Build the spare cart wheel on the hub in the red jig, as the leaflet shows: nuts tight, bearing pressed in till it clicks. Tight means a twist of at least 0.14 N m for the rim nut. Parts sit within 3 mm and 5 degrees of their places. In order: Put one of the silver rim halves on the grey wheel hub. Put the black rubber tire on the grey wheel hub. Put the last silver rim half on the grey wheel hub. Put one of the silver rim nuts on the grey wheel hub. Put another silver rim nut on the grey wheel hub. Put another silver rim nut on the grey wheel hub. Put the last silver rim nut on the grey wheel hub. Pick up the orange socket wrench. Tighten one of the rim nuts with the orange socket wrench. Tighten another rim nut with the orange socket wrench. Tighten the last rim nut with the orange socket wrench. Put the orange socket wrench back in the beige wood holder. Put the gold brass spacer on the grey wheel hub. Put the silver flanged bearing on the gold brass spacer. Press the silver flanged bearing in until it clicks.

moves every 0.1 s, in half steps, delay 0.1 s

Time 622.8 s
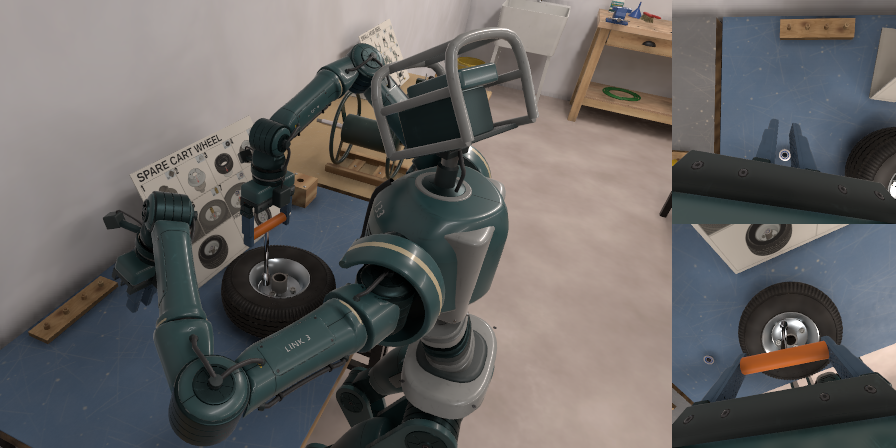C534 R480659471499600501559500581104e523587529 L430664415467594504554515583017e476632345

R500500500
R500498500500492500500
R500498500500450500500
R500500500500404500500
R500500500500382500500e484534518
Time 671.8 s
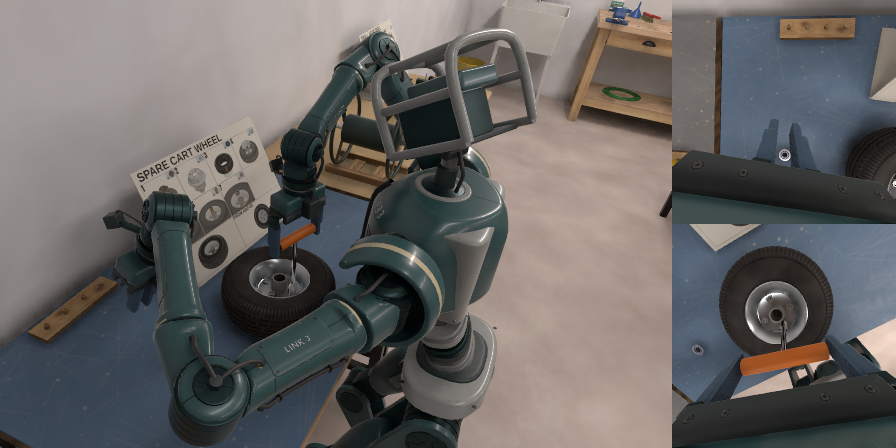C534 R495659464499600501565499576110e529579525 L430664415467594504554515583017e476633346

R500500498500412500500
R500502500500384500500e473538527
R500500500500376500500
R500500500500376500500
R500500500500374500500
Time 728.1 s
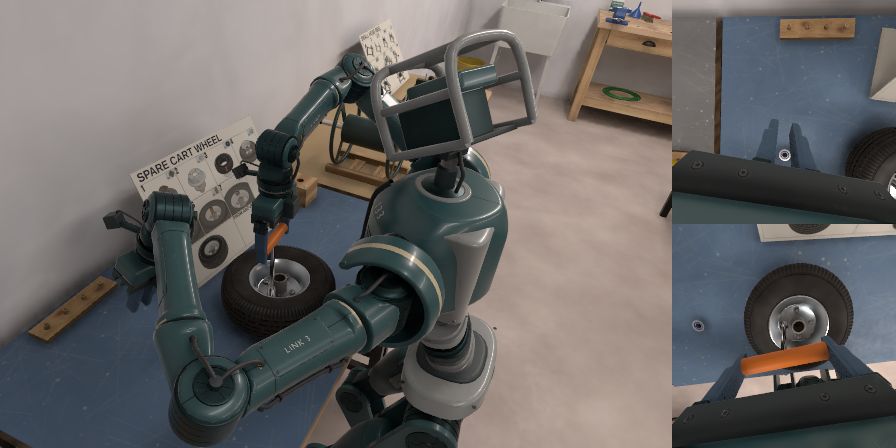C534 R484659460499600501532499595100e518592525 L430664415467594504554515583017e476633346

R500498500500494500500
R500490500500490500500
R500478500500488500500
R500464502500486500500
R500456502500482500500
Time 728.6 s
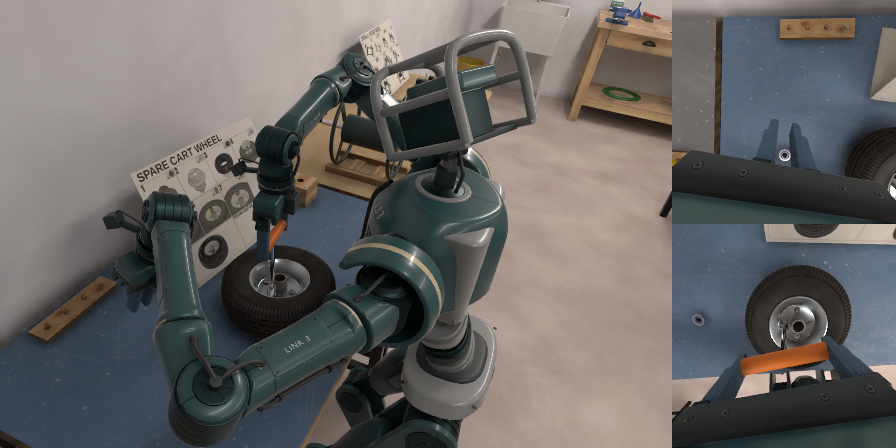C534 R484656460499600501525499597100e518592525 L429664415467594504554515583017e476633346

R502458504500468500500
R505464506500450500500
R505478512500430500500
R505488514500414500500
R508496515500404500500
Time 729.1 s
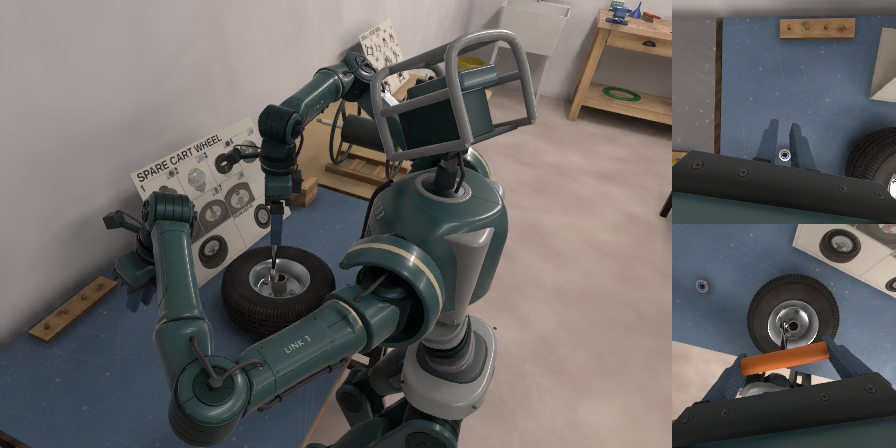C534 R485648462499600501482499598100e519592528 L430664415467594504554515583017e476633346

R508496515500400500500
R510498515500398500500
R509498513500396500500
R508498515502398500500e494524517
R508498515502398498500e495522515
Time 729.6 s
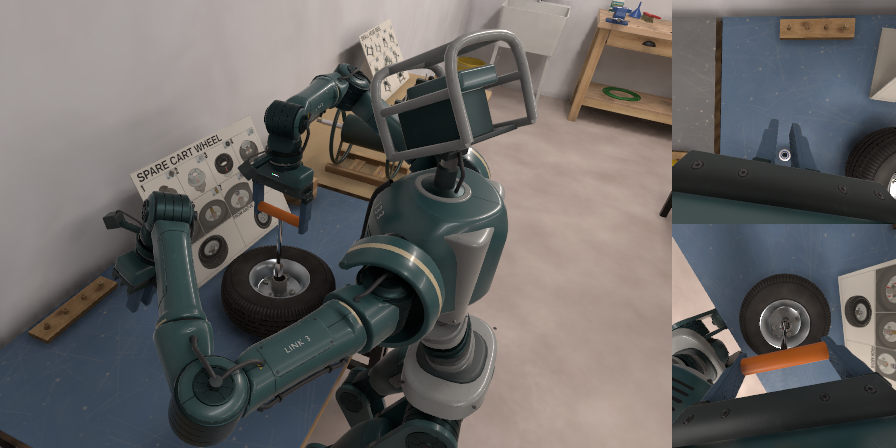C534 R487647466499600501411499545100e516600534 L429664415467594504554515583017e476633346

R507496513500398498500
R508498515500398500500
R510498515500398500500
R510498515500396500500e501512514
R508496515500398498500e507500513
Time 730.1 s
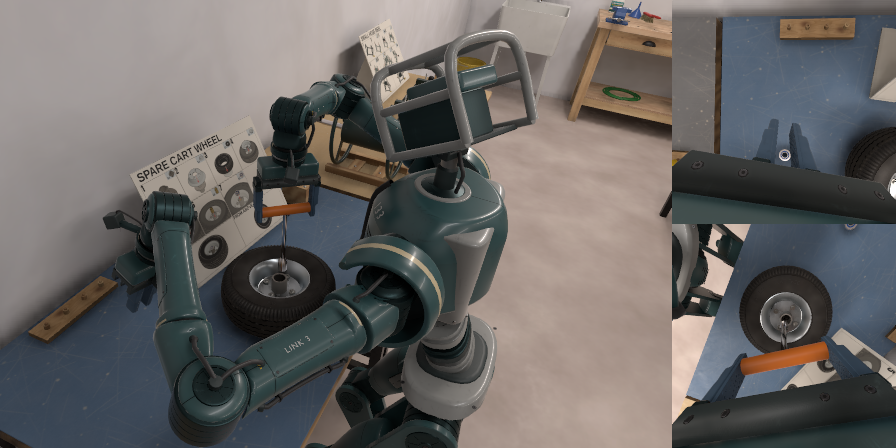C534 R489647470499600501410500457100e515607538 L430664415467594504554515583017e476633346

R508496515502398500500e507498513
R509498513500400500500e509496513
R507502513500402500500e505504514
R507510513500416500500e499520512
R505520510500434500500e495526509
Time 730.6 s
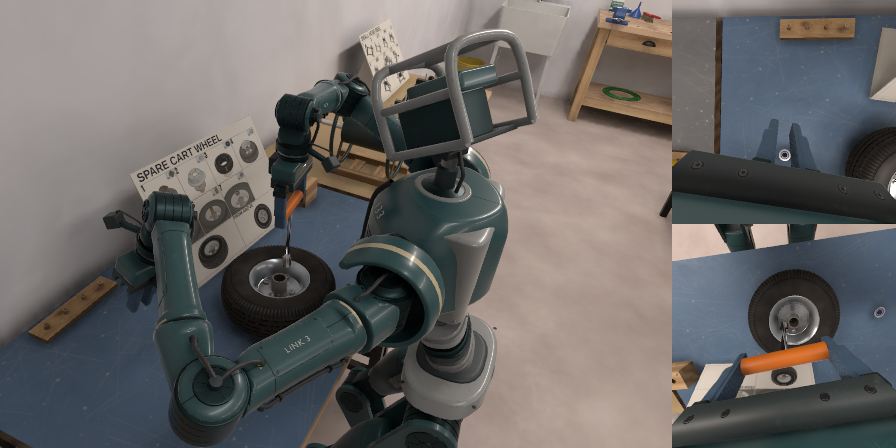C534 R491647473499600501478501403100e517608541 L430664415467594504554515583017e476633346

R505530506502458500500
R502532504502478500500
R502528502500490500500
R500520500
R500510500
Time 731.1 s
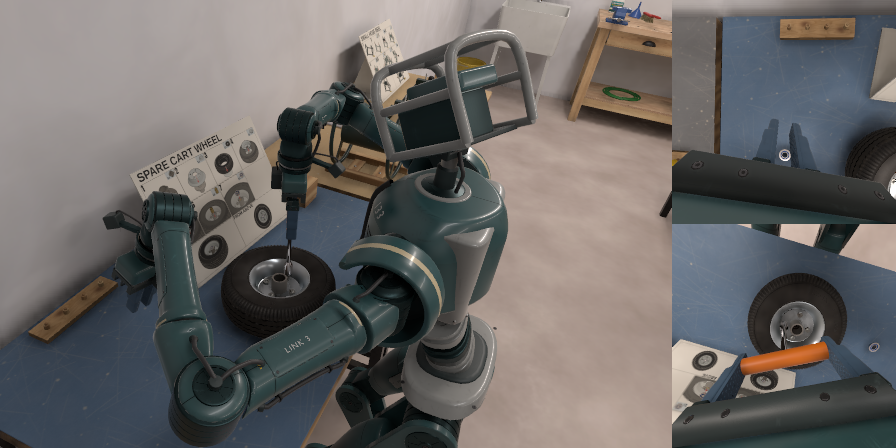C534 R492654475499600501506502400100e516614544 L429664415467594504554515583017e476633346

R500502500500500500500
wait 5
R498500500
R496504500500498500500
R496506500
R498508500500498498500
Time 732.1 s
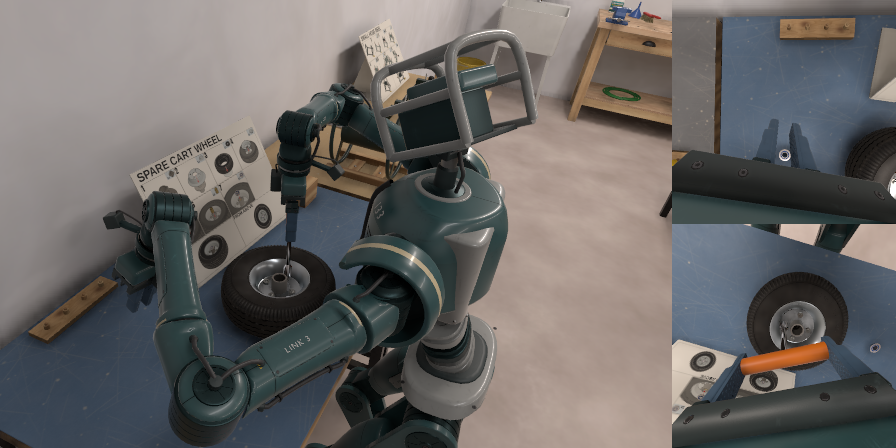C534 R492655475499600501506501400100e515615544 L430664415467594504554515583017e476633346

R500508500
R500510500
R500510500
R500510500
R500508500
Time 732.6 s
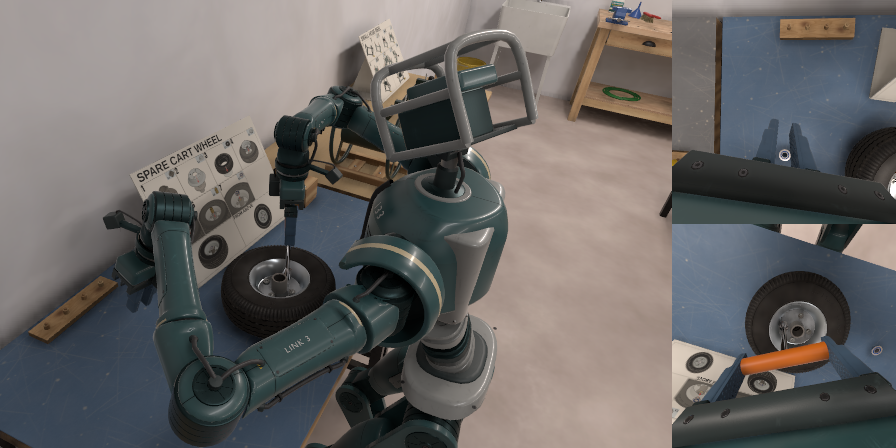C534 R491658475500600501507501400100e515616544 L429664415467594504554515583017e476633346

hold
hold
hold
R500500500500548500500
R500500500500596500500
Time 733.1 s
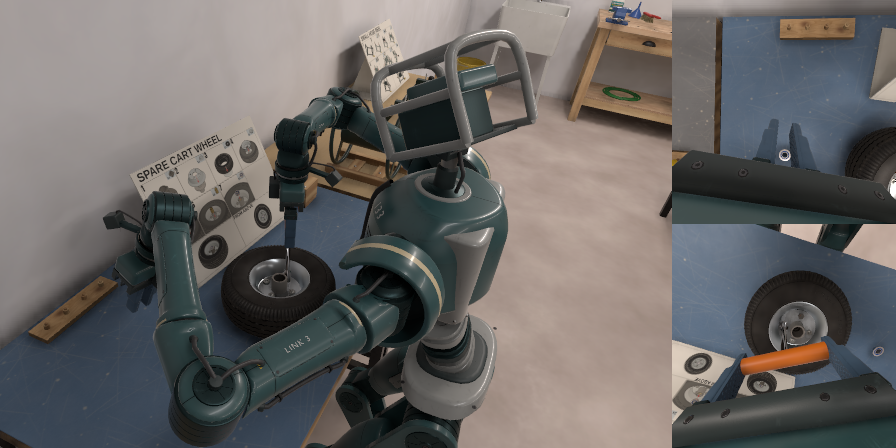C534 R491659475500600501504501400100e515617544 L429664415467594504554515583017e476633346

R500500500500620500500e512470503
R500500500500622502500
R502500500500622502500
R500500500500620500500
R500500500498620500500e514468499
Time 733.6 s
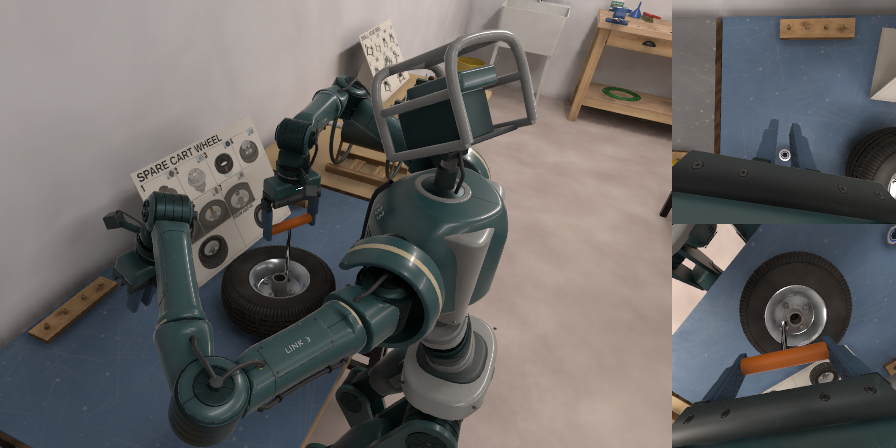C534 R491659475499600501415500448100e517610544 L430664415467594504554515583017e476633346

R500500500498622500500
R500500500500620500500
R500500500500620500500
R500500500500622500500e515462490
R500500500500622500500
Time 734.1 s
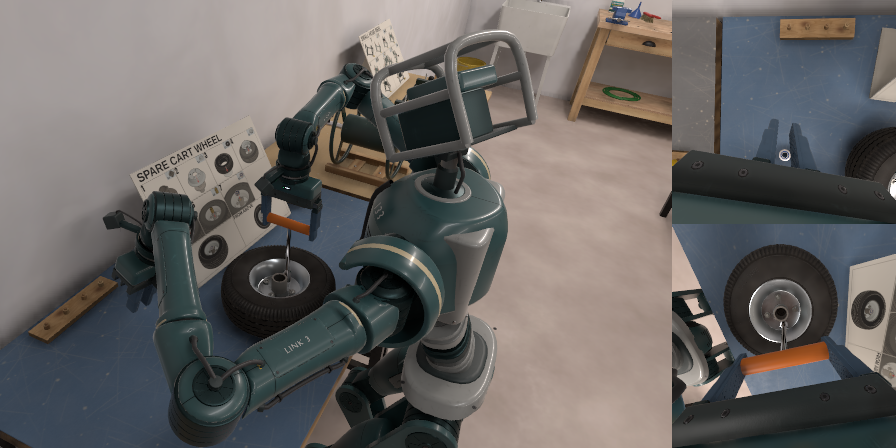C534 R491659475499600500414499551100e521603544 L429664415467594504554515583017e476633346

R500500500500622500500
R500500500500622500500
R500500500500620500500e520458482
R500500500500620500500
R500500500500622500500
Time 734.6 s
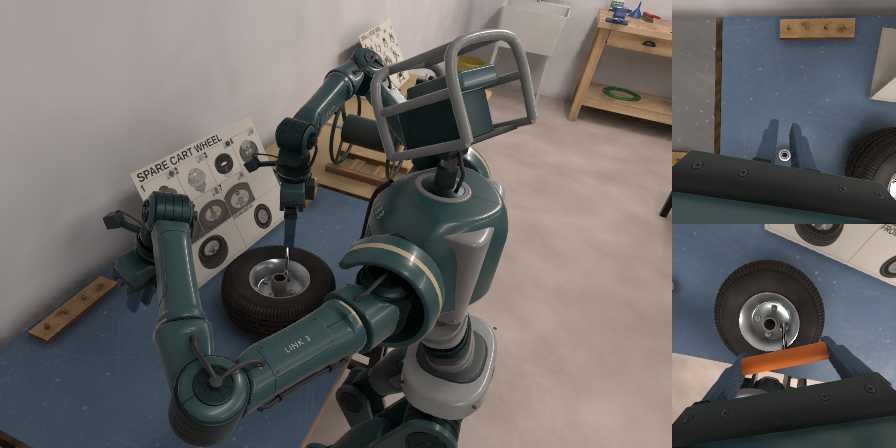C534 R491659475499600501506499600100e525593540 L430664415467594504554515583017e476633346

R500500500500622500500
R500500500500622500500
R502500500500614500500
R500500500502574500500
R500500500502528500500
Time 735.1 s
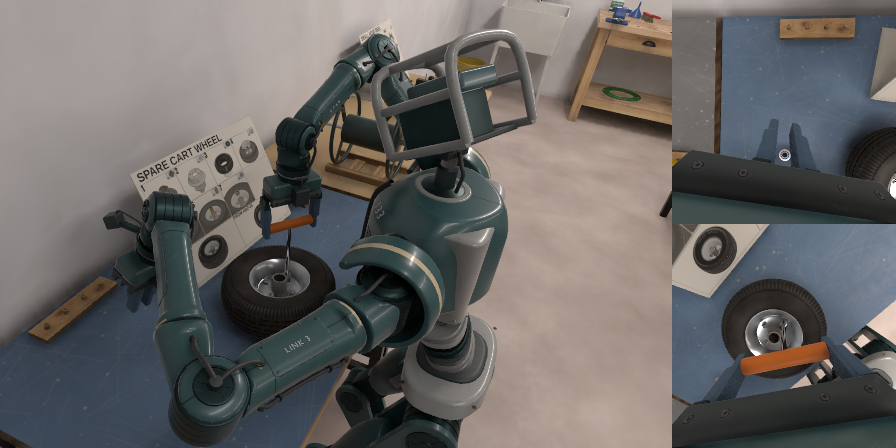C534 R491659475499600501589501546100e531583534 L430664415467594504554515583017e476633346

hold
hold
R500500502500500500510
hold
hold
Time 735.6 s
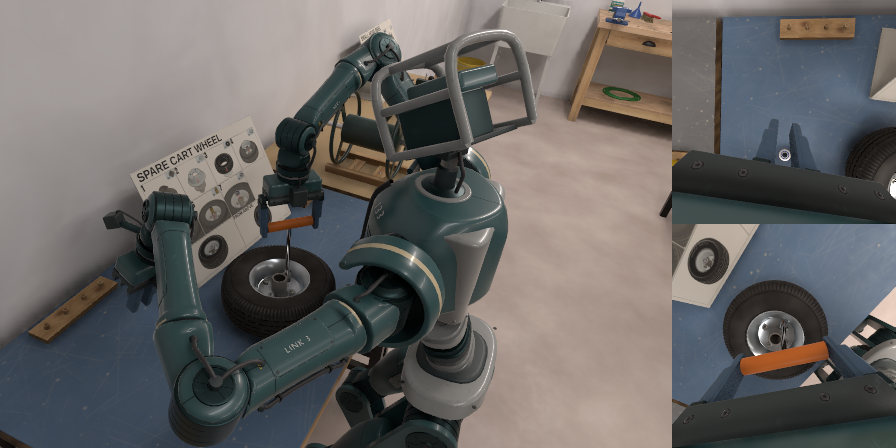C534 R491659475499600501591500541108e531582533 L430664415467594504554515583017e476633346

hold
R500500500500492500500
R500500500500450500500e493512509
R500502500500404500500
R500502500500380500500
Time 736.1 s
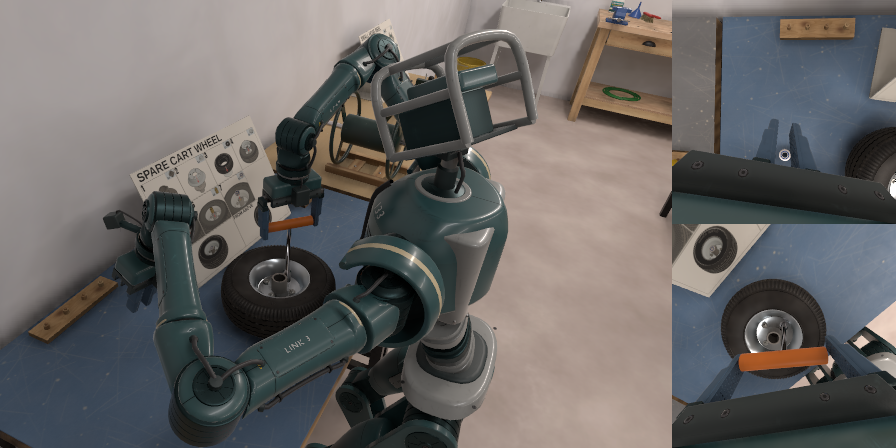C534 R491659475499600502579500561110e531583534 L430664415467594504554515583017e476633346

R500500500500378498500
R500500500500376500500
R500500500500376500500
R500500500502376500500e481534514
R500500498502376500500
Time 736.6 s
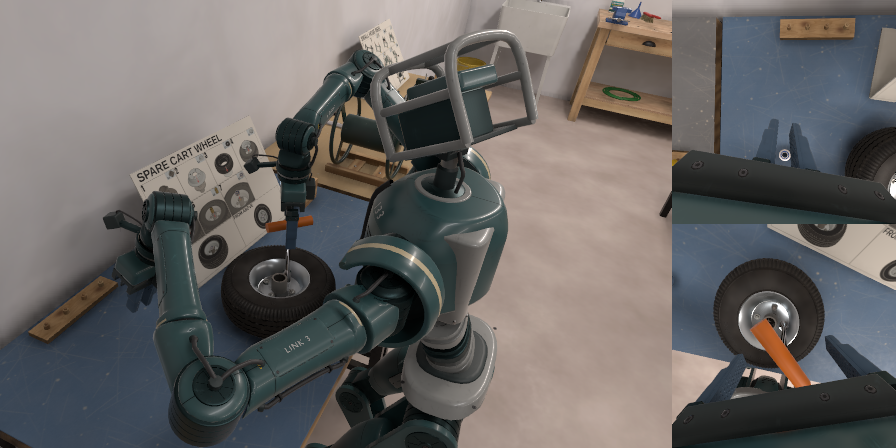C534 R491659475499600501480499598110e525594541 L430664415467594504554515583017e476633346

R500500498500376500500
R500500500500376498500
R500500500500376498500e487534507
R500500500500376500500
R500500500500374500500
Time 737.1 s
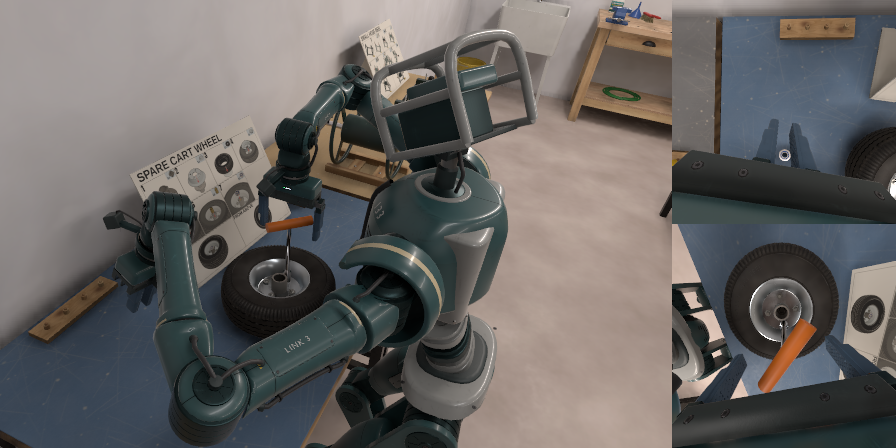C534 R491659475499600501403499525110e520603543 L430664415467594504554515583017e476633346

R500500500500384500500
R500502500500424500500
R500500500500470500460
R500500500500496500460
R500500500500502500460
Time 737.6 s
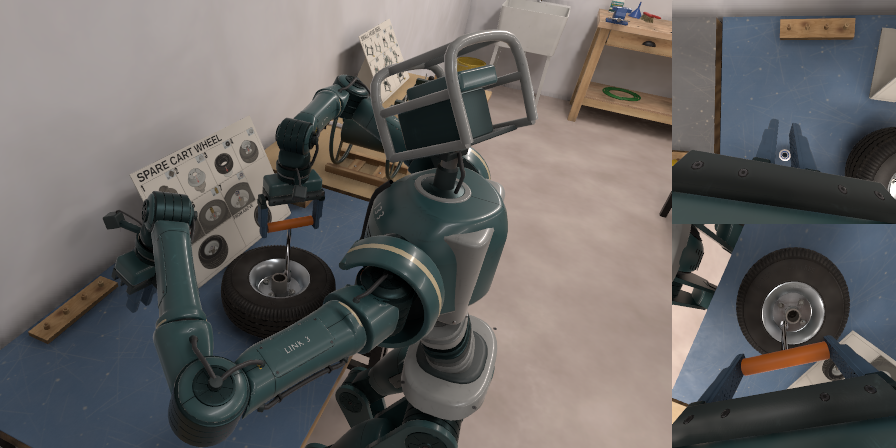C534 R491659475499600501409499459102e518610545 L430664415467594504554515583017e476633346

R500500500500502500490
R500502500500508500490
R500502500500550500490e506480497
R500502500500596500500
R500502500500620500500
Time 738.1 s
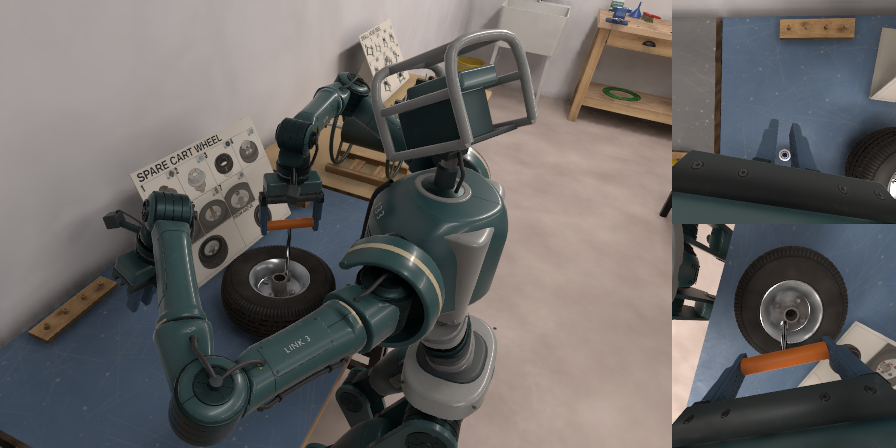C534 R491659475499600501402499481100e518608544 L429664415467594504554515583017e476633346

R500502500500624500500
R500502500500624500500e517462492
R502502500500624500500
R502502500500626500500
R502502500500626500500
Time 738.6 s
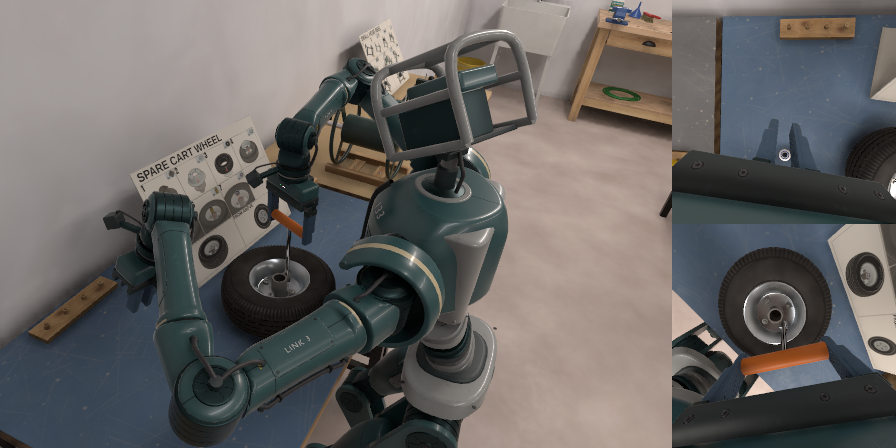C534 R491659475499600501440498580100e522599543 L430664415467594504554515583017e476633346

R500502500500624500500e518460484
R500502500500624500500
R500502500500626500500
R500502500500626500500e524458475
R500502500500624500500
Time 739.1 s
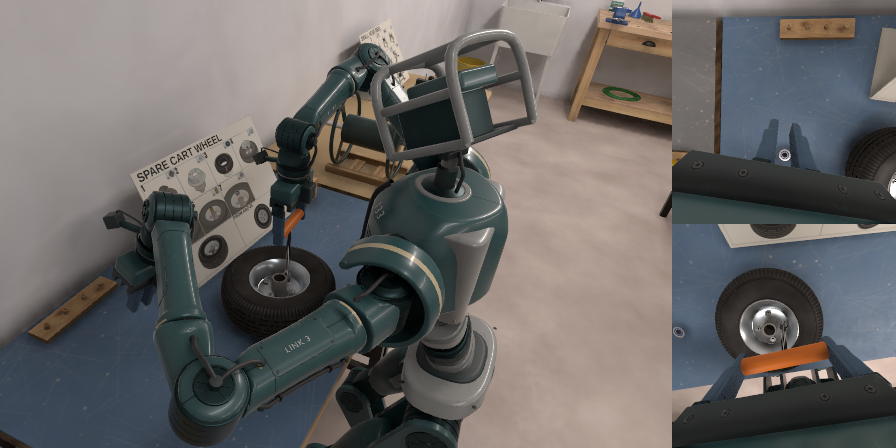C534 R491659475499600501546500589100e527589539 L430664415467594504554515583017e476633346

R500502500500616500500
R500502500500574500500
R500502500500530500500
hold
hold
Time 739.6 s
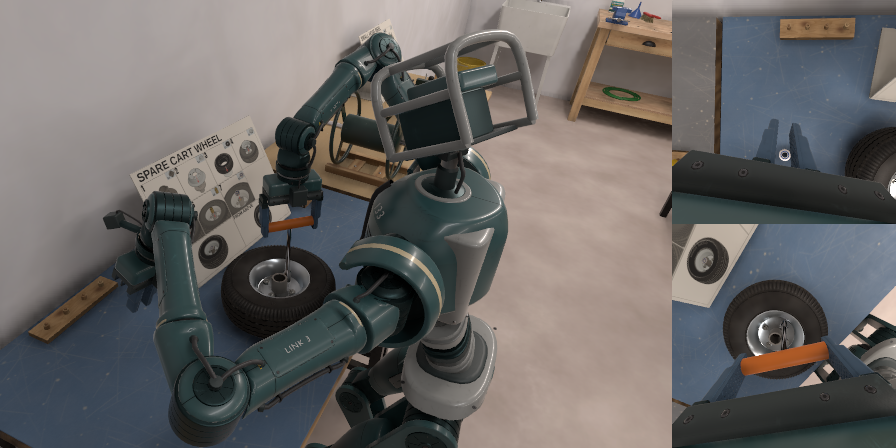C534 R491659475499600501592500540100e531582534 L430664415467594504554515583017e476633346

R500502500500498500510
hold
hold
hold
R500500500500492500500
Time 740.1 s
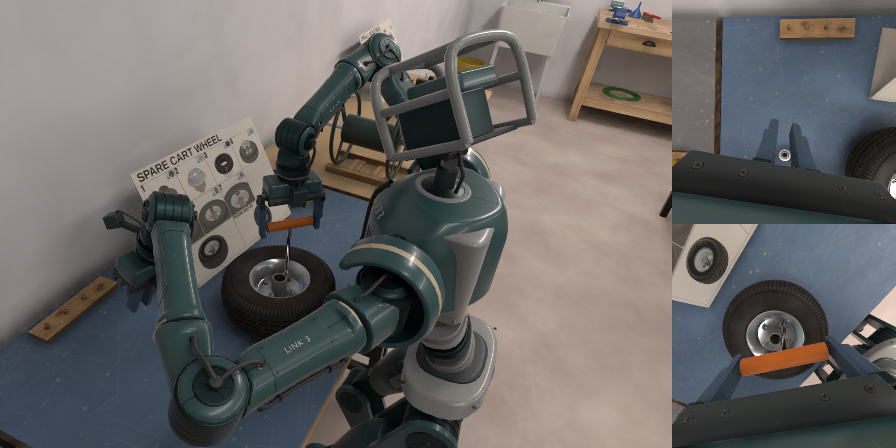C534 R491659475499600501591500541110e531582533 L430664415467594504554515583017e476633346

R500500500500456500500
R500500500500416500500
R500500500500396500500
R500500500500392500500
R500500500500392500500e484530518
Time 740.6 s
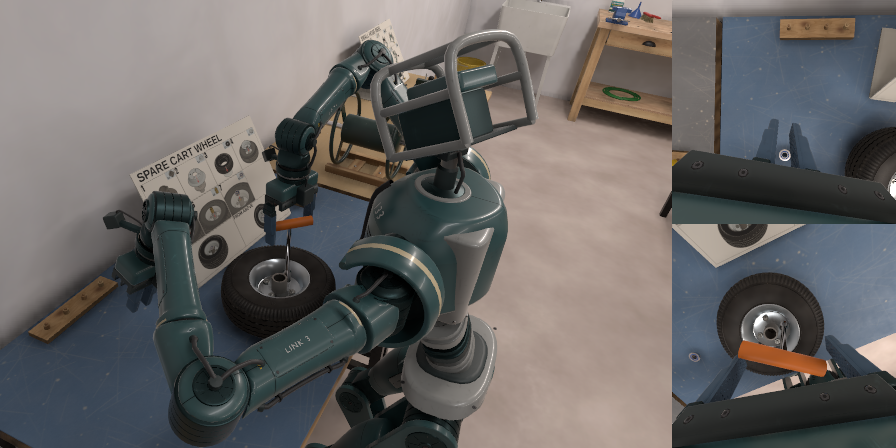C534 R491659475499600501553500585110e528587537 L429664415467594504554515583017e476633346

R500500500500392500500
R500500500500390500500
R500500500500390500500
R500500500500392500500
R500500500500390500500
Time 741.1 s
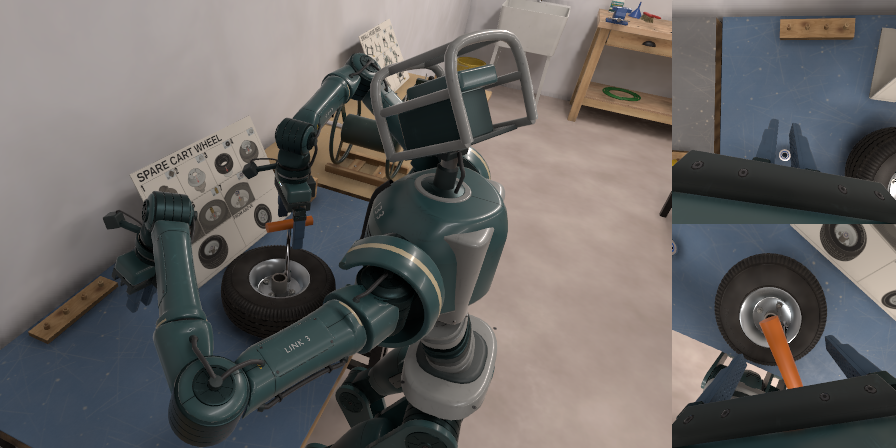C534 R491659475499600501459499591110e524596542 L429664415467594504554515583017e476633346

R500500500500390500500e487528507
R500500500500392500500
R500500500500390500500
R500500500500392500500
R500500500500390500500
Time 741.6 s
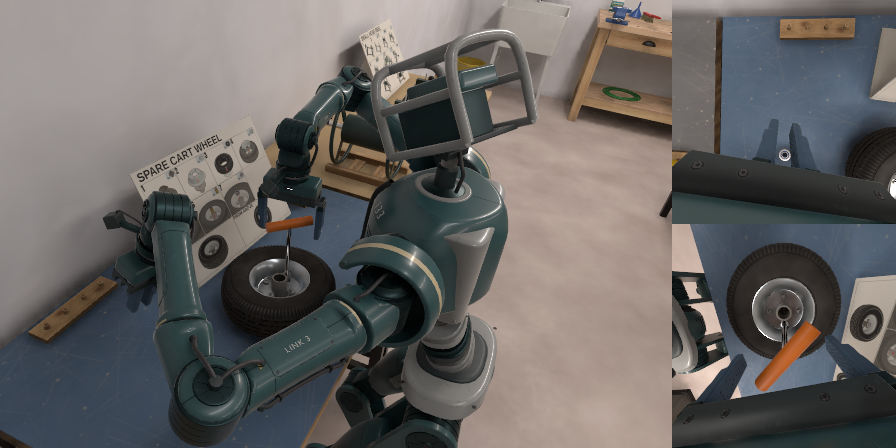C534 R491659475499600501401499516110e520604544 L430664415467594504554515583017e476633346

R500500500500398500500e490524501
R500500500500436500500
R500500500500474500460
R500500500500496500460
R500500500500500500460
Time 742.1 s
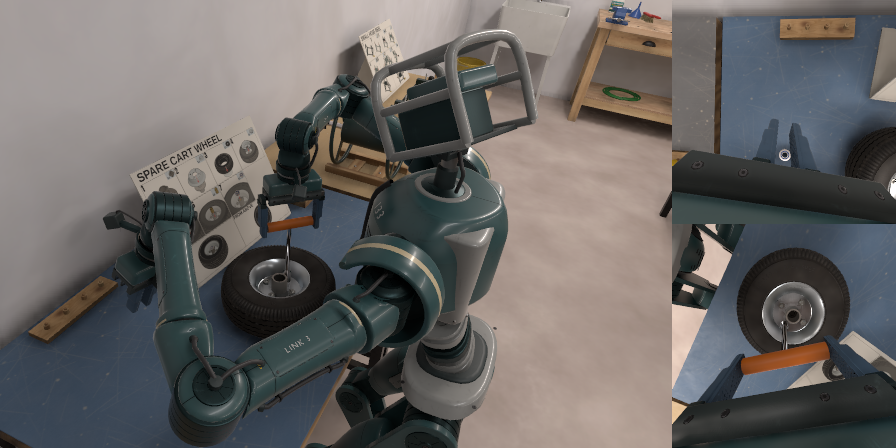C534 R491659475499600501409500458102e518610545 L430664415467594504554515583017e476633346

R500500500500502500490
R500500500500510500490
R500500500500550500490
R500502500500594500500
R500502500500620500500e514464495
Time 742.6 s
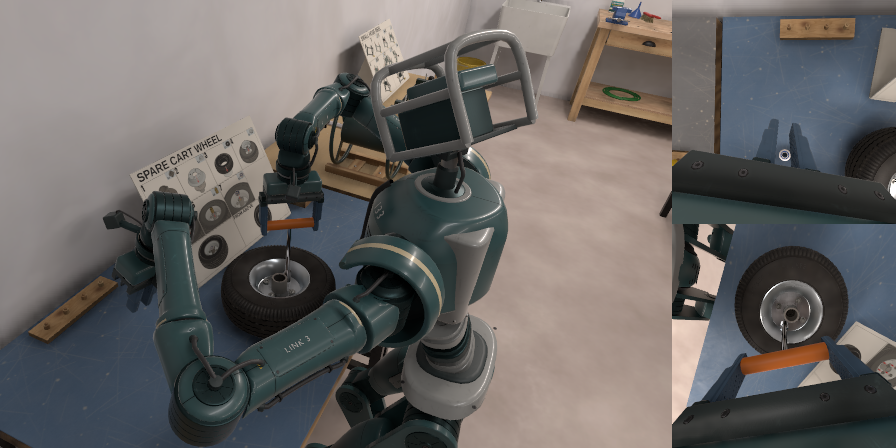C534 R491659475499600501402499481100e518609544 L429664415467594504554515583017e476633346

R500502500500624500500
R500502500500624500500
R502502500500626500500
R502502500500626500500e519460488
R502502500500626500500
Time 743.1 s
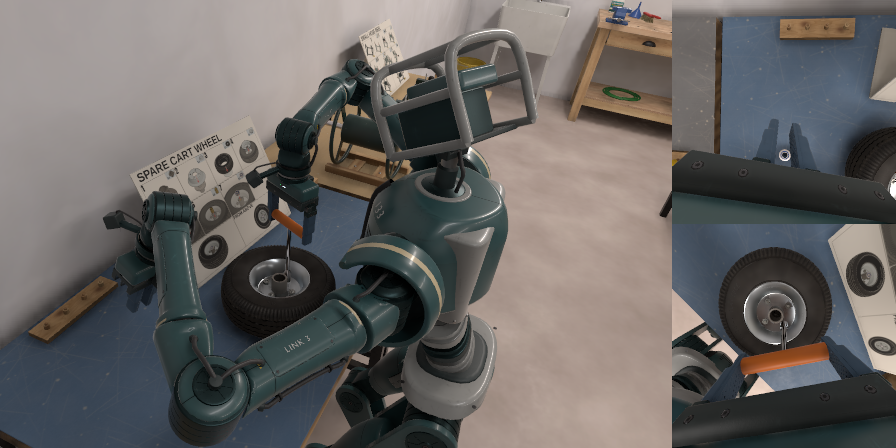C534 R491659475499600501440499580100e522600543 L429664415467594504554515583017e476633346

R500502500500624500500
R500502500500624498500
R500502500500626498500e520458478
R502502500500624500500
R502502500500624500500
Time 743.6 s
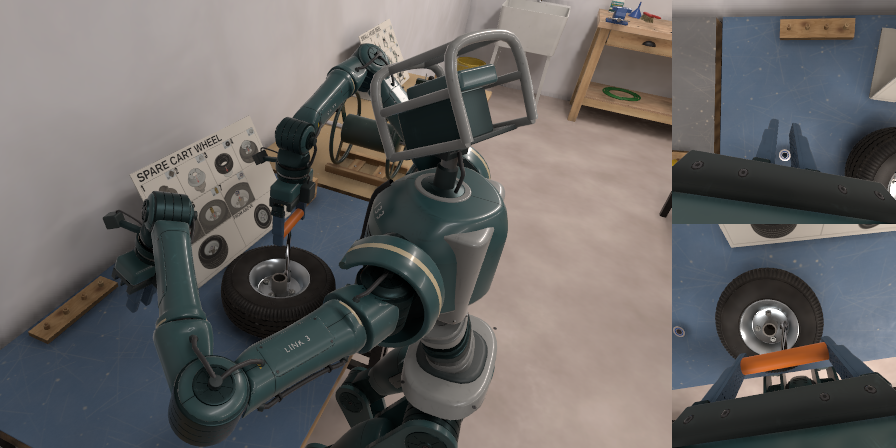C534 R491659475499600501546500589100e527590539 L429664415467594504554515583017e476633346

R500502500500616500500
R500502500500576498500
R500502500500530500500
hold
R500502500500500500500
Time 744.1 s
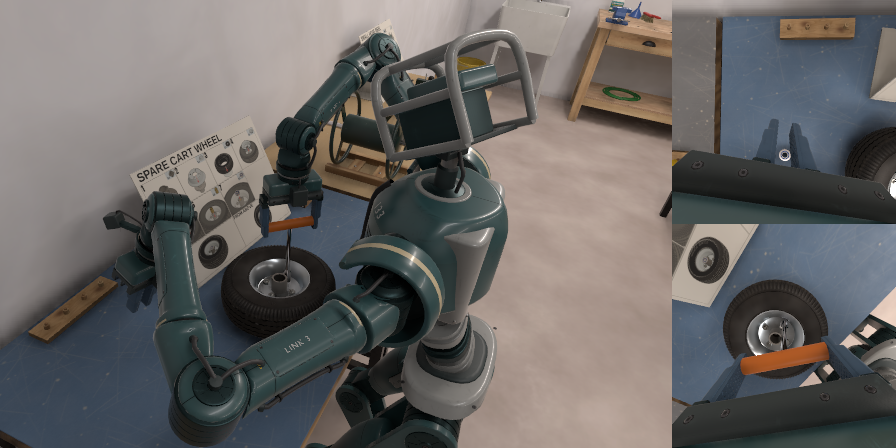C534 R491659475499600501591501541100e531582534 L430664415467594504554515583017e476633346

R500502500500500500510
hold
hold
hold
R500500500500490500500
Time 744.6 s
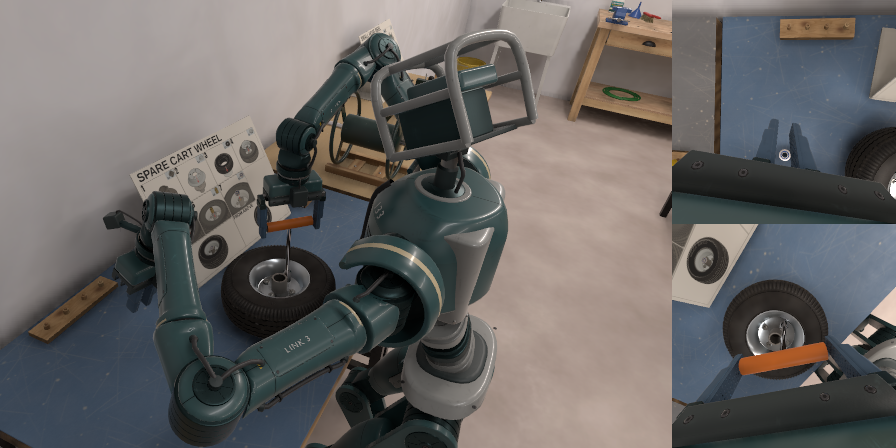C534 R492659475499600501591501541110e531582534 L430664415467594504554515583017e476633346

R500500500500450500500
R500500500502404500500
R500500500502382500500
R500500500500376500500e480538522
R500500500500376498500
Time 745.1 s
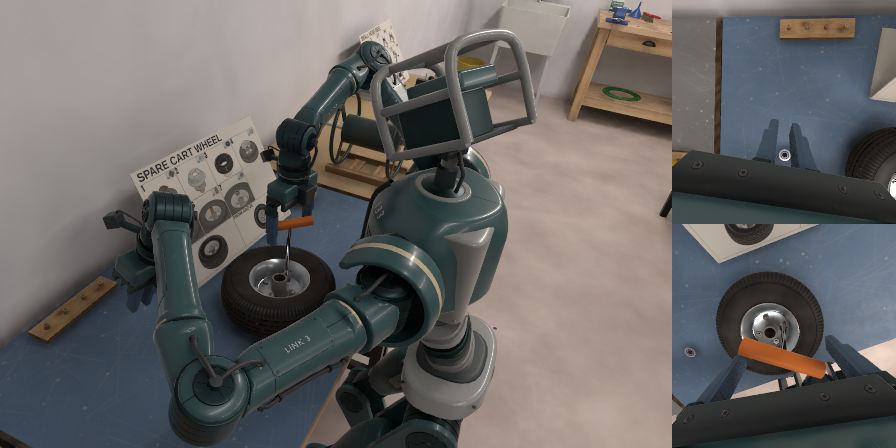C534 R492659475499600501546499589110e528588538 L429664415467594504554515583017e476633346

R500500500500376500500
R498500500500374500500
R500500500500376500500
R500500500500376500500e485532510
R500500500500376500500
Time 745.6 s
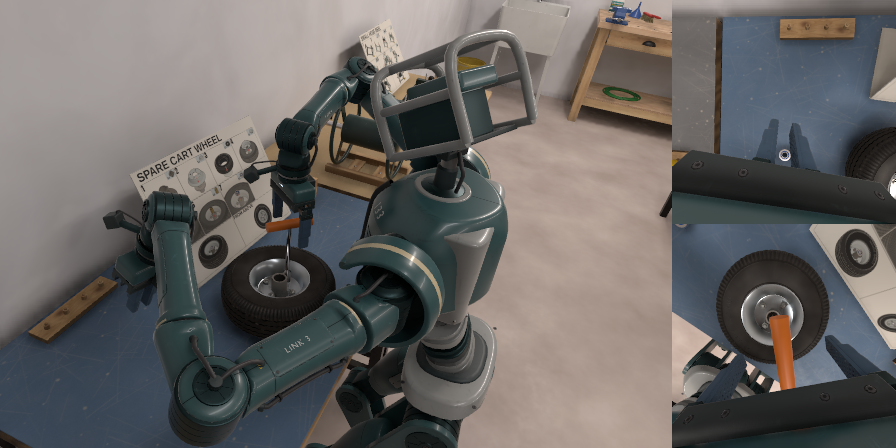C534 R491659475499600501440499580110e522599542 L429664415467594504554515583017e476633346

R500500500502376500500
R500500500500376500500
R500500500500374500500
R500500500500384500500
R500500500500426500500
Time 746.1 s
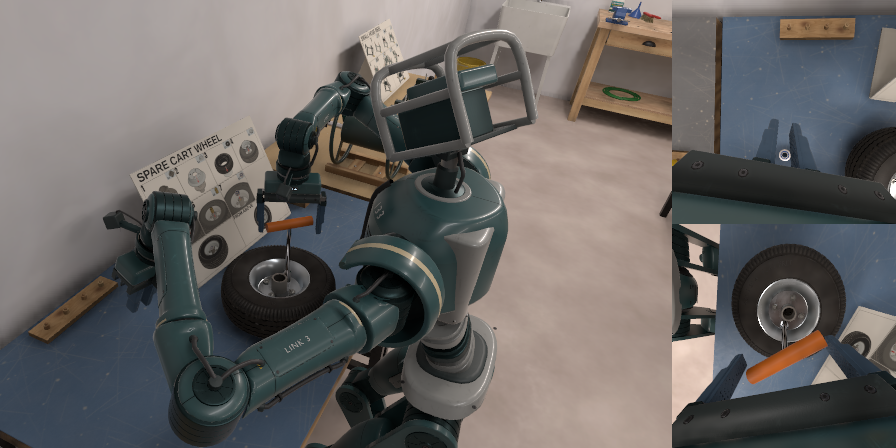C534 R491659475499600501402499481110e519608544 L430664415467594504554515583017e476633346

R500500500500472500460
R500500500500496500460
R500500500500500500460
R500500500500500500460
R500500500500508500490e504490498
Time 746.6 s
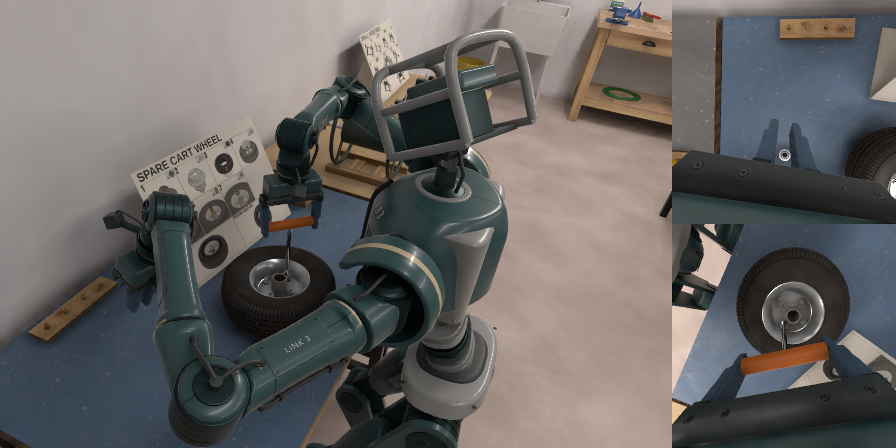C534 R491659475499600501409499460100e518610545 L430664415467594504554515583017e476633346

R500500500500550500490e508480497
R500500500500596500490
R500500500500622500500
R500502500500624500500
R500502500500624500500e515462492
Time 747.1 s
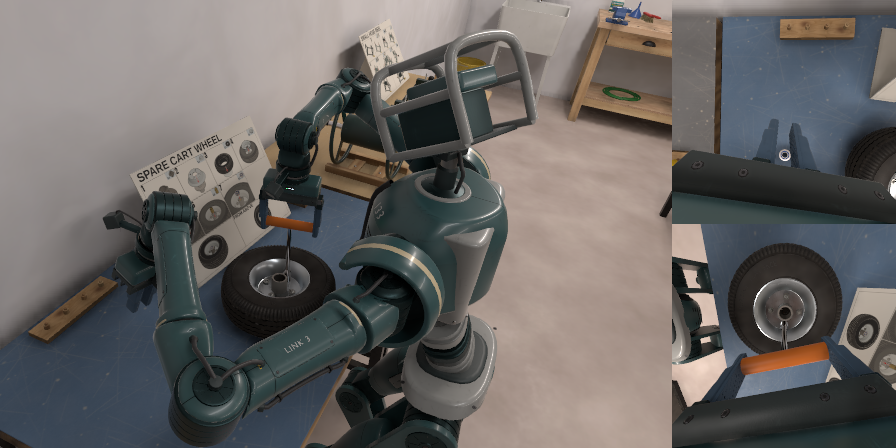C534 R491659475499600501404499526100e519606544 L429664415467594504554515583017e476633346

R500502500500622500500
R500502500500624500500
R502502500500624500500
R502502500500626500500e520458484
R500502500500624500500
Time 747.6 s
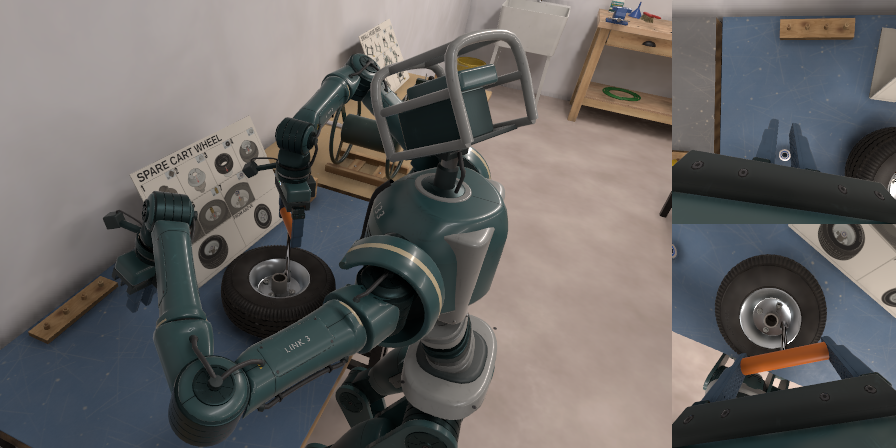C534 R491659475499600501480499598100e523596542 L429664415467594504554515583017e476633346

R500502500500626500500
R500502500500624500500
R500502500500626500500
R500502500500616500500e523458471
R500502500500576500500
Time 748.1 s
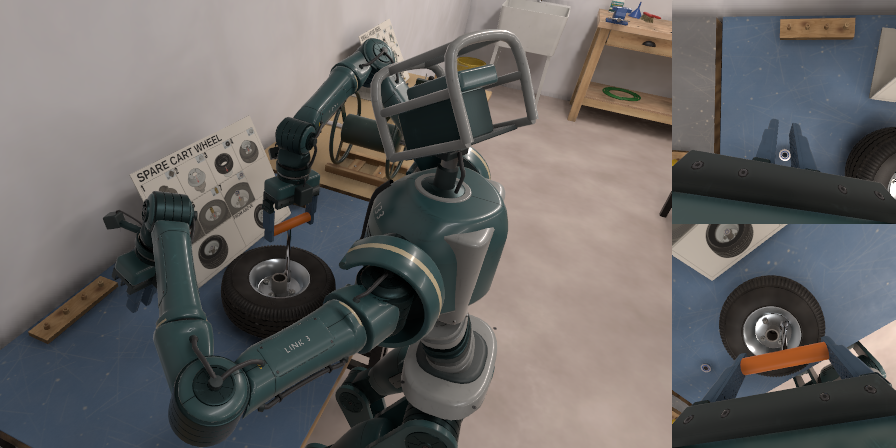C534 R491659475499600501580501560100e529586537 L430664415467594504554515583017e476633346

hold
hold
hold
R500500500500500500500
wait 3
R500500500500500500510
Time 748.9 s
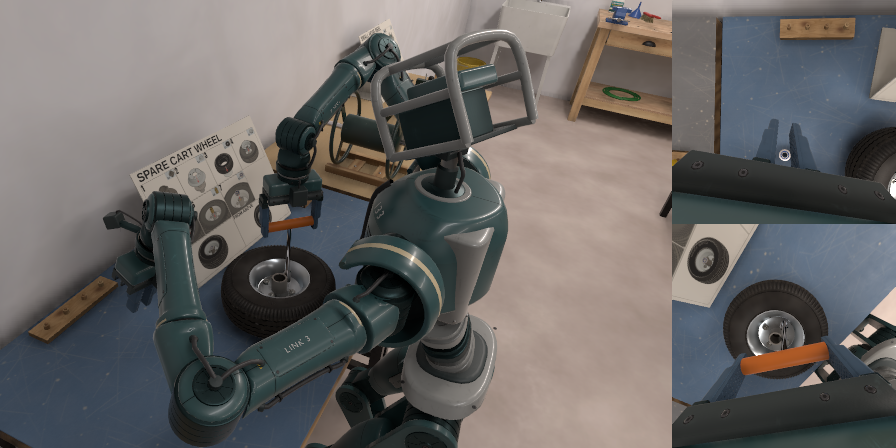C534 R491659475499600501591501541100e531582534 L430664415467594504554515583017e476633346

hold
hold
hold
R500500500500496500500
R500500500500458500500
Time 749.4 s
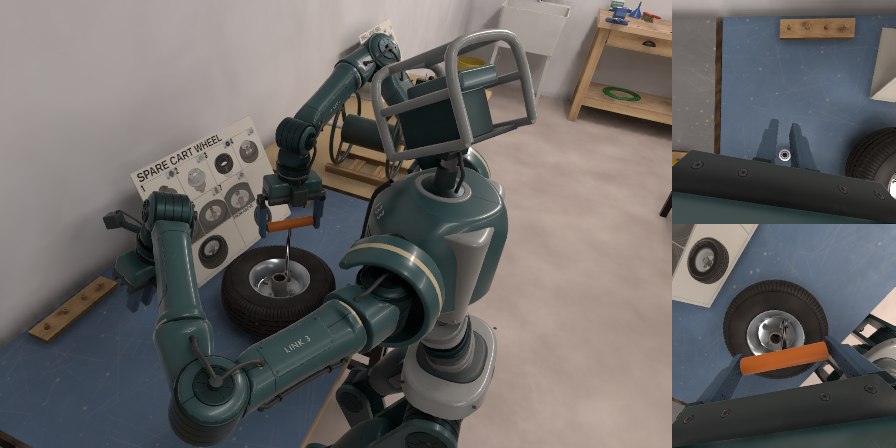C534 R491659475499600501591501541110e531582534 L430664415467594504554515583017e476633346

R500502500500412500500
R500502500500384500500
R500500500502376500500
R500500500502374500500
R500500500500376500500e482536516
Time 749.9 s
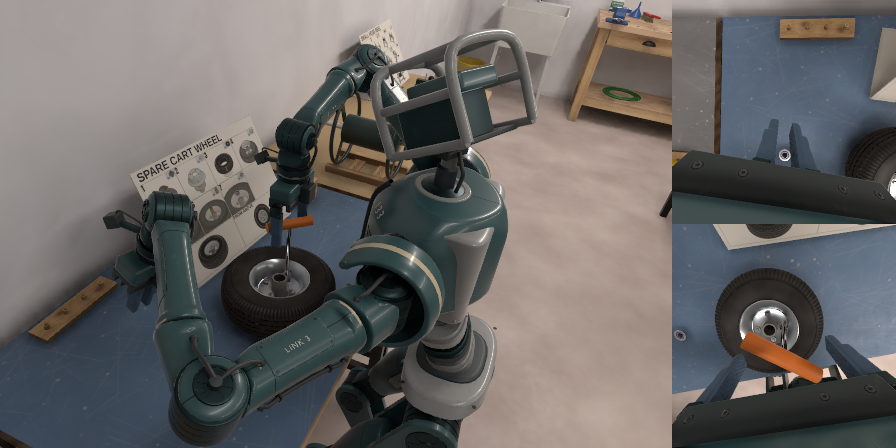C534 R491659475499600501529499596110e527590539 L429664415467594504554515583017e476633346

R500500500500376500500
R500500500500374500500
R500502500500376500500
R500500500500378500500
R500500500500376500500e486530505
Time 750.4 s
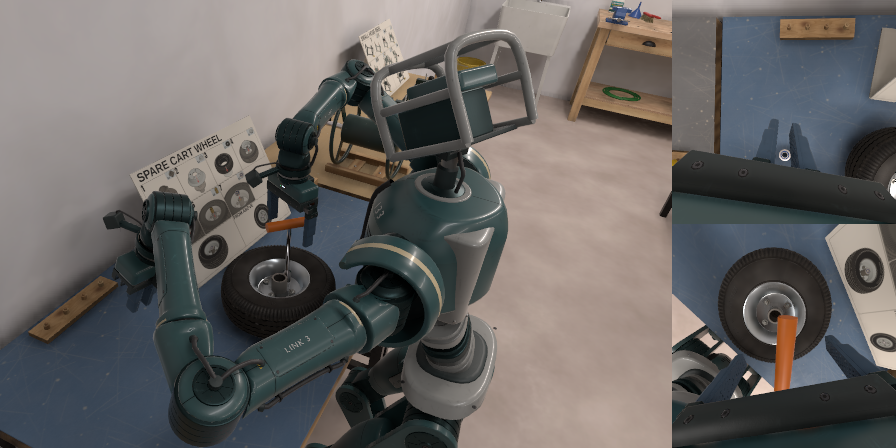C534 R491659475499600501426499568110e522600543 L429664415467594504554515583017e476633346

R500500500502376500500
R500500500502376500500
R500500500500378500500
R500500500500414500500
R500500500500464500460
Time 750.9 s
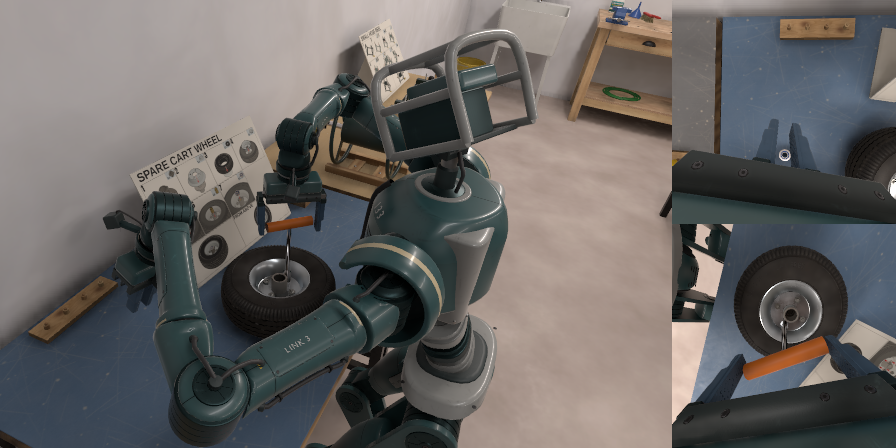C534 R491659475499600501406499466110e518609544 L429664415467594504554515583017e476633346

R500500500500492500460
R500500500500500500460
R500500500500502500490
R500500500500504500490
R500500500500540500490
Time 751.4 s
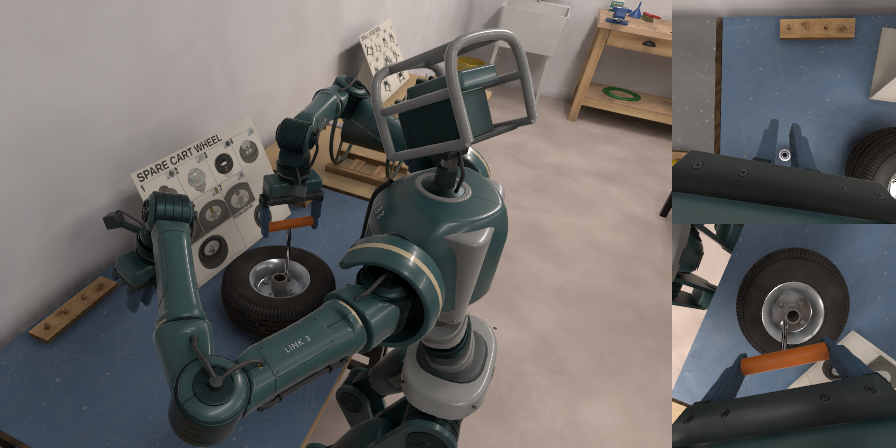C534 R491659475499600501409499459100e518610545 L430664415467594504554515583017e476633346

R500500500500588500500e510474497
R500500500500618500500
R500502500500624500500
R500502500500624500500e515464492
R500502500500624500500
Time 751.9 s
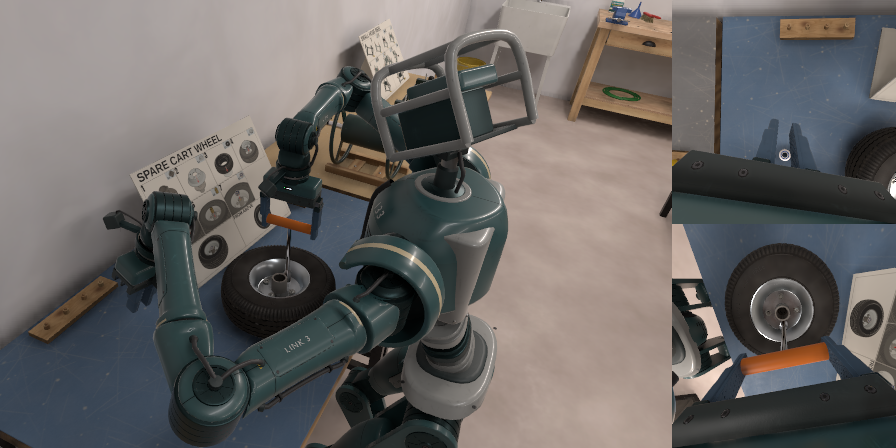C534 R491659475499600501409499542100e520605544 L430664415467594504554515583017e476633346

R502502500500624500500
R502502500500626500500
R502502500500624500500e519460486
R500502500500624500500
R500502500500624500500
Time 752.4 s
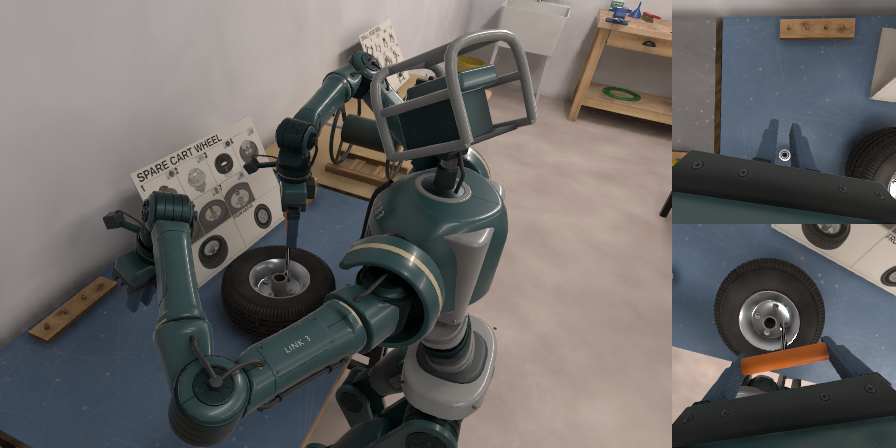C534 R491659475499600501498499600100e524595541 L429664415467594504554515583017e476633346

R500502500500624500500
R500502500500624500500e524456475
R500502500500624500500
R500502500500586500500
R500502500500538500500
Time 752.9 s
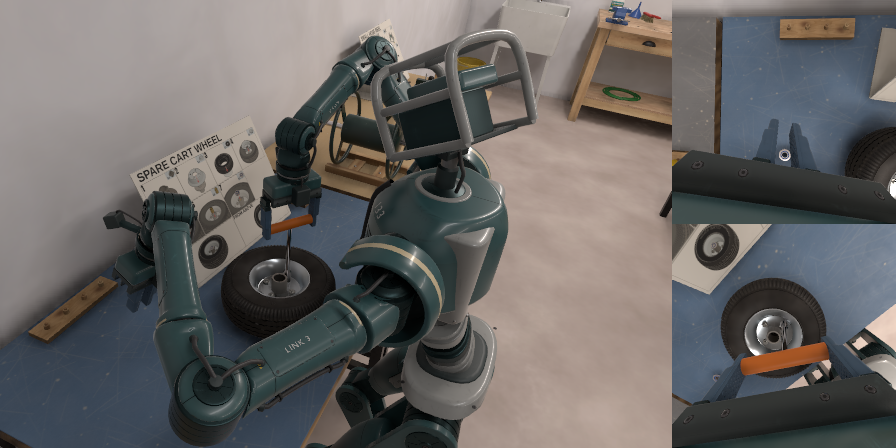C534 R491659475499600501588500548100e530584536 L430664415467594504554515583017e476633346

hold
hold
R500500500500500500500
hold
hold
hold
R500500500500500500510
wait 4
